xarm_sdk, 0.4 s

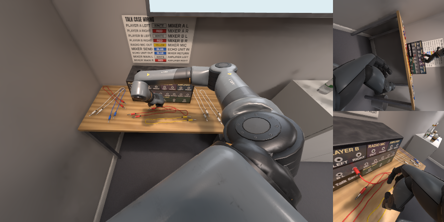R 552 -235 950, 27 6 -96, -18 -98 -11, 12, tips 17 26 108, 26 66 109, 6 44 75, -13 40 67. L 85 146 786, 21 -96 19, -87 -9 49, 24, tips 16 -27 124, 25 -67 125, 6 -67 125, -14 -67 121. Base. Head -32 52. Camera 114 -40 1490, 52 -33 -79, -54 -84 0
right.set_servo_cartesian([552.1, -234.8, 950.0, -173.3, -14.7, -12.3])
right.set_gripper_position(110)
right.move_thumb(17.1, 26.3, 107.6)
right.move_index(25.7, 66.4, 108.7)
right.move_middle(5.6, 43.9, 75.1)
right.move_ring(-13.1, 39.9, 66.9)
left.set_servo_cartesian([84.9, 146.1, 786.2, 68.4, -58.3, 30.9])
left.set_gripper_position(211)
left.move_thumb(16.5, -26.9, 123.8)
left.move_index(25.3, -67.1, 124.5)
left.move_middle(5.6, -67.3, 124.6)
left.move_ring(-14.4, -67.0, 121.1)
base.move(0.0, 0.0, 0.0)
head.move(-32.4, 52.1)

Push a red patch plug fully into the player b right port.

right.set_servo_cartesian([612.3, -271.6, 906.7, -181.4, -18.7, 13.9])
right.set_gripper_position(108)
right.move_thumb(17.0, 25.8, 107.1)
right.move_index(25.6, 67.0, 108.6)
right.move_middle(5.6, 44.3, 75.0)
right.move_ring(-13.3, 39.9, 67.0)
left.set_servo_cartesian([84.7, 145.9, 786.2, 68.5, -58.3, 30.9])
left.move_index(24.9, -66.6, 124.6)
left.move_middle(5.6, -67.0, 124.9)
left.move_ring(-14.7, -67.0, 121.1)
